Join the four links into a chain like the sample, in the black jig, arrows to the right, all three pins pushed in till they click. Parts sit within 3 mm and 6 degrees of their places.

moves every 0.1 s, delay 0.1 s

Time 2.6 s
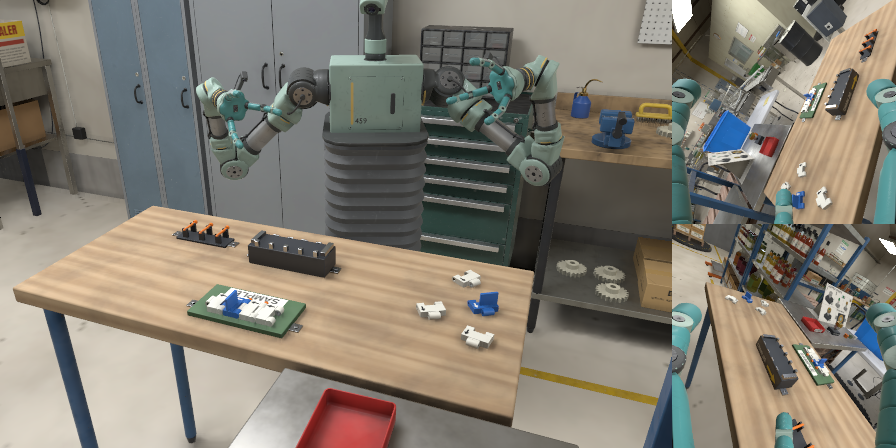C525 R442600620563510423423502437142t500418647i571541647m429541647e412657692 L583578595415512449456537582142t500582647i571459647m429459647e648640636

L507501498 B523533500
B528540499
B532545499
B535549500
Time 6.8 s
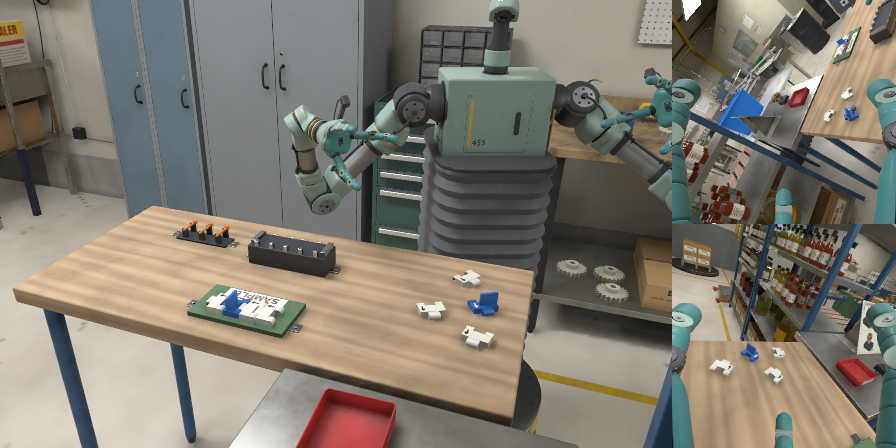C525 R518602552568507427427519434142t500418647i571541647m429541647e487659628 L659579543414512450457537582142t500582647i571459647m429459647e722639584

R515505463508493492500e503501461
R519505462509492492500e504500458
R524505460510491492500e505499456
R529506459511491492500e507498454
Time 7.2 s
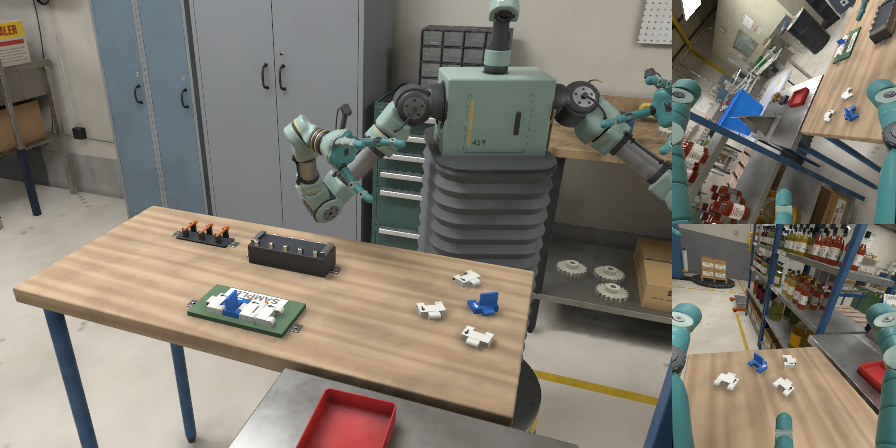C525 R523604540575507434435532431142t500418647i571541647m429541647e488659616 L659579543414512450457537582142t500582647i571459647m429459647e722639584

R534507458512490492500e509496453
R539508458514489493500e512495450
R543509458516488494500e514492448
R548509458517487495500e515490447
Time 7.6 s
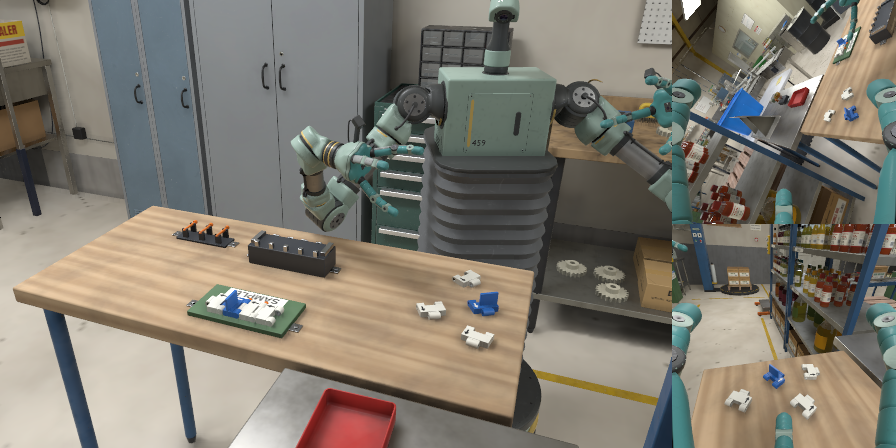C525 R535607526583509445447547429142t500418647i571541647m429541647e491659601 L659579543414512450457537582142t500582647i571459647m429459647e722639584

R500499501500500500500
hold
hold
R500499501
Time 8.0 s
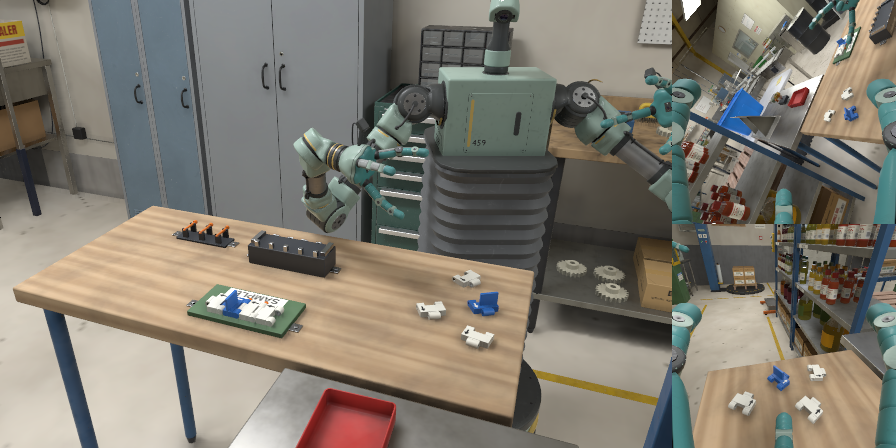C525 R537607525583510445448549430142t500418647i571541647m429541647e492658598 L659579543414512450457537582142t500582647i571459647m429459647e722639584

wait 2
R500495501e500496499 L500495501e500496500
R500487501e500488499 L500487501e500488500
R500477501e500479499 L500477501e500479499
R500470502e499472498 L500470502e500472498
R500468502e499470498 L500468502e500469498
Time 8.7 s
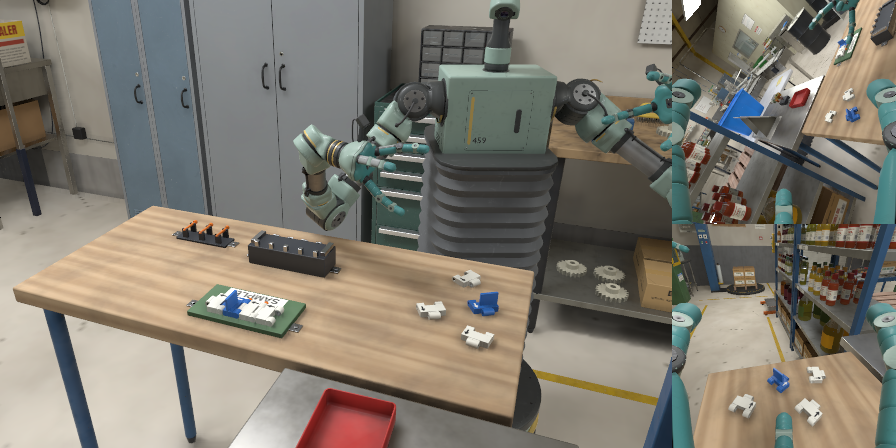C525 R537604525583510446448549430142t500418647i571541647m429541647e492655597 L659576543414512450457537582142t500582647i571459647m429459647e723636583

R500470502e500471499 L500470502e500472500
R500477501e502476502 L500477501e498478502
hold
hold
